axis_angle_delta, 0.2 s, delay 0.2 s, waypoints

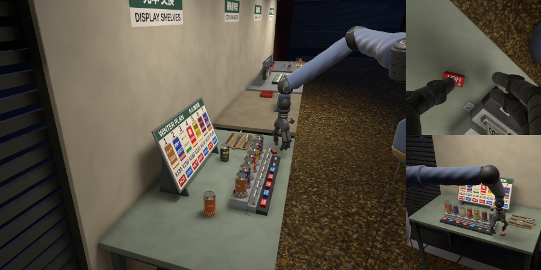R 90 -895 72, 1 2 -100, 4 100 2, 56, tips 0 -40 177, 15 39 178, -15 38 178. Base. Camera 1082 432 797, -32 -87 -38, -94 35 -1

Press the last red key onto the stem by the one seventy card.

position: 0.3 -3.7 -2.0; rotation: -0.26 0.12 0.96 2.4; gripper: 5.7; thumb: 0.0 0.0 0.0; middle: 0.0 0.0 0.0
base: 0.0 0.0 -0.1
